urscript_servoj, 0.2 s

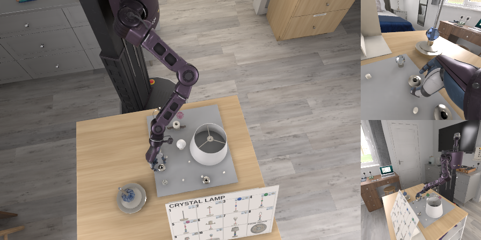R joints 61 7 130 90 -2 -28 -29, 283 -562 32, 44 -26 -86, -51 -86 0, 27, tips 13 12 105, 13 66 105, 5 36 62, -9 34 55, -18 33 50. Torso joints 724. Base. Camera 499 -846 1248, -14 40 -91, 96 27 -3
servoj([1.0592, 0.1280, 2.2614, 1.5771, -0.0322, -0.4907, -0.4983])
rq_move(171)
set_thumb([0.013, 0.012, 0.105])
set_index([0.013, 0.066, 0.105])
set_middle([0.005, 0.036, 0.062])
set_ring([-0.009, 0.034, 0.055])
set_little([-0.018, 0.033, 0.050])
set_torso([0.724])
set_base([0.000, 0.000, 0.0000])

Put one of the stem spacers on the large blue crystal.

servoj([1.0338, 0.1391, 2.2632, 1.5108, -0.0206, -0.4538, -0.4921])
rq_move(190)
set_thumb([0.013, 0.019, 0.105])
set_index([0.013, 0.061, 0.105])
set_little([-0.017, 0.033, 0.049])
set_base([0.000, 0.000, 0.0004])
